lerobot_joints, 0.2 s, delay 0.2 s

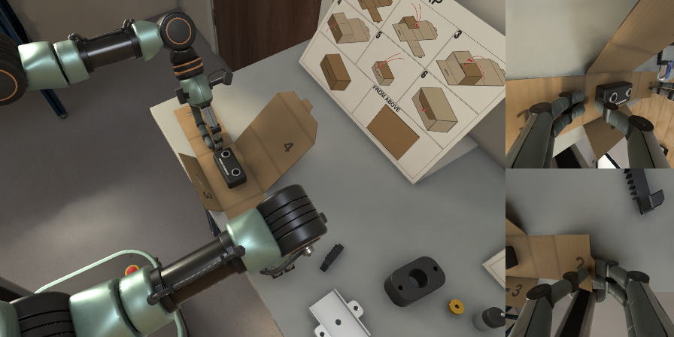R joints 9 1 89 13 -98 92, 467 -195 831, 0 21 -98, -1 -98 -21, 4, tips 0 -11 143, 12 11 145, -12 10 144. L joints 12 -3 75 35 -87 89, 484 74 824, 1 -61 -79, 0 -79 61, 12, tips 0 15 145, 12 -14 147, -12 -14 147. Torso joints 809. Base. Camera 340 -396 1500, 23 47 -85, 89 -46 -1
{"right_j1.pos": 9.1, "right_j2.pos": 1.0, "right_j3.pos": 88.7, "right_j4.pos": 13.1, "right_j5.pos": -97.6, "right_j6.pos": 92.1, "right_grip.pos": 3, "right_thumb_x.pos": 0.0, "right_thumb_y.pos": -10.8, "right_thumb_z.pos": 142.6, "right_index_x.pos": 11.5, "right_index_y.pos": 11.0, "right_index_z.pos": 145.1, "right_middle_x.pos": -11.5, "right_middle_y.pos": 9.7, "right_middle_z.pos": 143.9, "left_j1.pos": 12.4, "left_j2.pos": -2.8, "left_j3.pos": 75.3, "left_j4.pos": 34.8, "left_j5.pos": -87.3, "left_j6.pos": 89.1, "left_grip.pos": 10, "left_thumb_x.pos": 0.0, "left_thumb_y.pos": 15.3, "left_thumb_z.pos": 145.5, "left_index_x.pos": 11.5, "left_index_y.pos": -14.3, "left_index_z.pos": 146.9, "left_middle_x.pos": -11.5, "left_middle_y.pos": -14.2, "left_middle_z.pos": 146.7, "t1.pos": 809.1, "forward.pos": 0.0, "left.pos": 0.0, "turn_left.pos": 0.0}

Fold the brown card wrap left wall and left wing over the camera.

{"right_j1.pos": 7.4, "right_j2.pos": -5.7, "right_j3.pos": 89.3, "right_j4.pos": -4.5, "right_j5.pos": -94.2, "right_j6.pos": 90.5, "right_grip.pos": 0, "right_thumb_x.pos": 0.0, "right_thumb_y.pos": -7.8, "right_thumb_z.pos": 142.5, "right_index_x.pos": 11.5, "right_index_y.pos": 6.4, "right_index_z.pos": 144.4, "right_middle_x.pos": -11.5, "right_middle_y.pos": 8.2, "right_middle_z.pos": 144.5, "left_j1.pos": 12.6, "left_j2.pos": -2.9, "left_j3.pos": 73.6, "left_j4.pos": 35.1, "left_j5.pos": -86.3, "left_j6.pos": 88.4, "left_grip.pos": 19, "left_thumb_x.pos": 0.0, "left_thumb_y.pos": 15.2, "left_thumb_z.pos": 145.5, "left_index_x.pos": 11.5, "left_index_y.pos": -25.1, "left_index_z.pos": 149.9, "left_middle_x.pos": -11.5, "left_middle_y.pos": -27.4, "left_middle_z.pos": 150.1, "t1.pos": 808.4, "forward.pos": 0.1, "left.pos": -0.1, "turn_left.pos": 0.0}
